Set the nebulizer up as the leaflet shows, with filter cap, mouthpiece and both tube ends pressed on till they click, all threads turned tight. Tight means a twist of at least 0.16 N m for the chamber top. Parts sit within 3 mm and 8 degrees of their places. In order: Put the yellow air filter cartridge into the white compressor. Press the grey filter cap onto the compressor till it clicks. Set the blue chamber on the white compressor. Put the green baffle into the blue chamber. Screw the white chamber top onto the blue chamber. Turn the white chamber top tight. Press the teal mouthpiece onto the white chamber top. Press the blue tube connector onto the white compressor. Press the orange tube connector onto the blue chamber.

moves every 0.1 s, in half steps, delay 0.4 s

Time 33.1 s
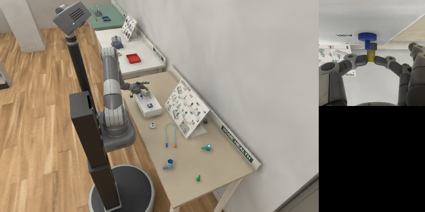C542 R486761592584545529469497595012t500479658i530595677m500514660r470594676e427641527

R500500500
hold
hold
R500502500498500500500
R500504500
R500506500
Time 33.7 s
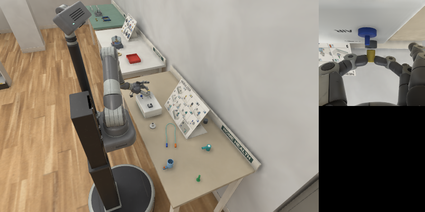C542 R486760592584545529469497595012t500479658i530595677m500514660r470594676e427641526

R500510498
R500512498
R500498500t500513493m500479486
Rm500478486
hold
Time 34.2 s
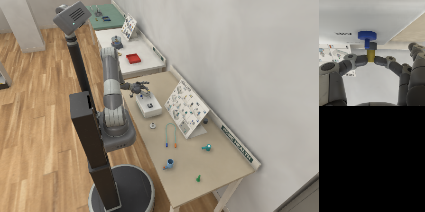C542 R486761592584546529469498595012t500479658i530595677m500514660r470594676e427641526

hold
hold
hold
Rt500511495i500497501m500482489r500497501
R500502498t500507497i500496502m500487493r500496502
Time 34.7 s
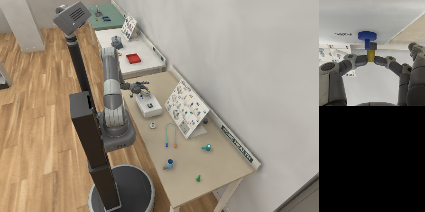C542 R486761592584546529469498595012t500479658i530595677m500514660r470594676e427641526

Ri500497501m500488493r500498501
R500504500i500500499m500487493r500501500
Rt500509496i500502499m500485491
Rt500510495m500482489r500502499
Rt500512494i500502499m500480487r500502499
R502500500t500514493m500477486
R500498498t500515492m500475484
